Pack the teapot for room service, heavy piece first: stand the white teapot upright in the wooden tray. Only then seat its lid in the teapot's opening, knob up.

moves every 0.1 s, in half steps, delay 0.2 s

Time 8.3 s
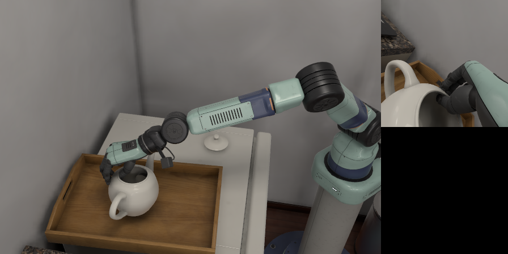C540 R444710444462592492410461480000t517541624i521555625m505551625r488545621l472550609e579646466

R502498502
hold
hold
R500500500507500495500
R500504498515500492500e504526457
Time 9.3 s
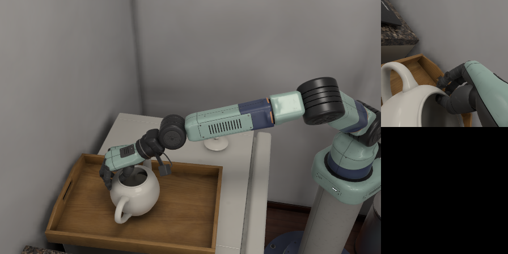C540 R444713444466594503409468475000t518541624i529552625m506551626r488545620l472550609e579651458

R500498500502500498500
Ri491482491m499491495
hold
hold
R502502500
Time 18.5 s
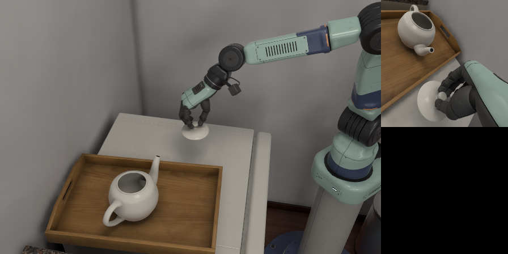C540 R500699491500600500404500473012t516532624i520559626m504558626r487552622l472554609e617618490

R424488408e439538438
R422488408
R422488408
R422488408
R422488408
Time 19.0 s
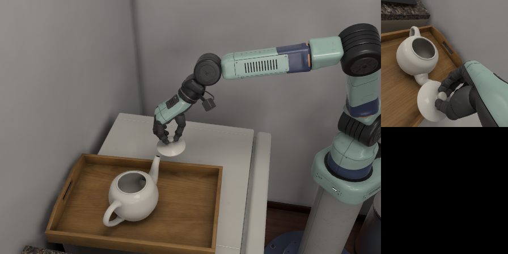C540 R482695470500600500404500473012t516532624i520559626m504558626r487552622l472554609e603626477

R424490408
R427494411
R432502417
R447514439
R468524460
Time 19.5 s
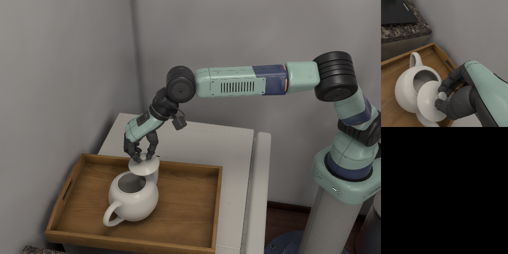C540 R464693449500600500404501473012t516532624i520559626m504558626r487552622l472554609e587639467

R486520484
hold
hold
hold
hold
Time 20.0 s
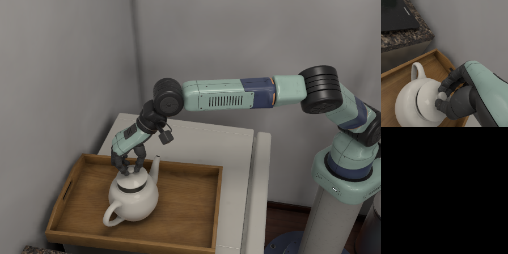C540 R458697442500600500404500473012t516532624i520559626m504558626r487552622l472554609e579647464

R498508498t500516495i500489496
R495516497
R496522499e497510490
R498520500
R500518500
R500514500
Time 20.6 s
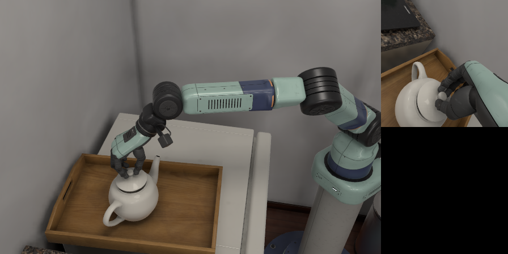C540 R458700442500600500404500473011t515532624i521558626m504558626r487552622l472554609e578648464

R500510500
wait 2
R500500500
hold
Rt500512497i499492498m501495498
Rt500504499i500497499m500498499
Rt500499500i500501500m500501500r500501500l500501500
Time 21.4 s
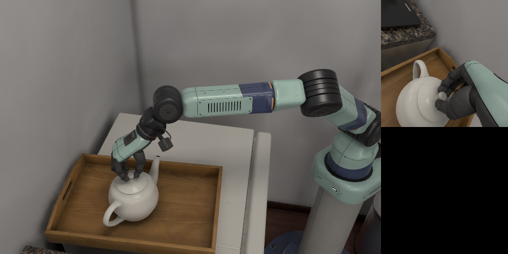C540 R458702442500600500404500473011t515532624i521558626m504558626r487552622l472554609e579648463

Rt500497500i500503500m500503500r500504500l500504500
Rt500496500i500505500m500505500r500506500l500506500
Rt500493499i500510499m500510499r500514500l501511500
Rt500497500i500507500m500508500r500511500l500509500
Rm500504500r500509500l501508500
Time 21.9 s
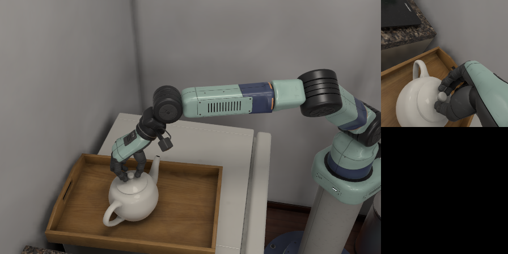C540 R458702442500600500404500473020t515527624i521563626m504562626r487557622l472559609e578648463

Rt500501500l500506500
Rt500501500i500499500
hold
hold
R500488500t500489500i500512500m500512500r500511500l500511500
R500472500t500484500i500517500m500514500r500515500l500516500
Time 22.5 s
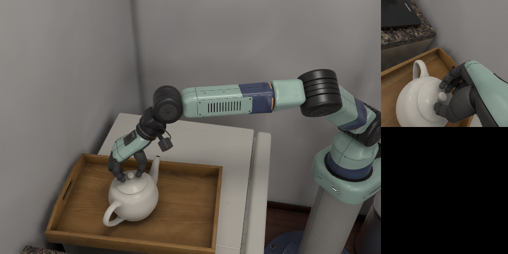C540 R458702442500600500404500473028t515525624i521568626m504568626r487569622l472570610e578648463

R502448502m500513500
R506430503r500507500
R519410507
R532402512
R549404517
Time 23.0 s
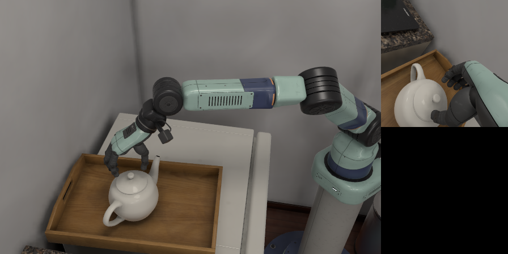C540 R458694442500600500404500473059t515510624i521584626m504583626r487584622l472586610e579647464

R560420522
R557442520
R543462518
R523480509
R511492505
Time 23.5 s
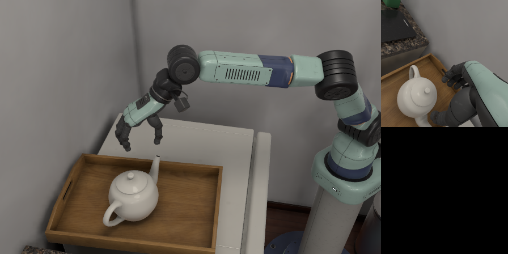C540 R469675446500600500404500473060t515509624i521585626m504584626r487585622l472587609e588637468

hold
hold
hold
hold
hold
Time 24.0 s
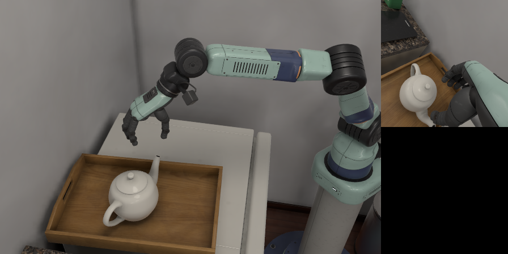C540 R472672447500600500404500473060t515509624i521585626m504584626r487585622l472587609e592635469

hold
hold
hold
hold
hold
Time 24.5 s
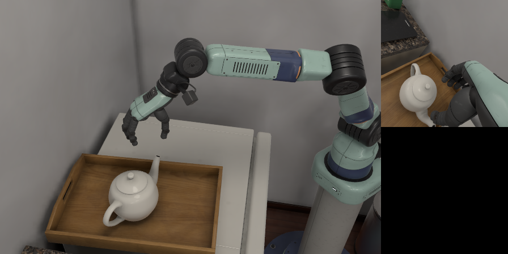C540 R472672447500600500404500473060t515509624i521585626m504584626r487585622l472587609e591635469

done
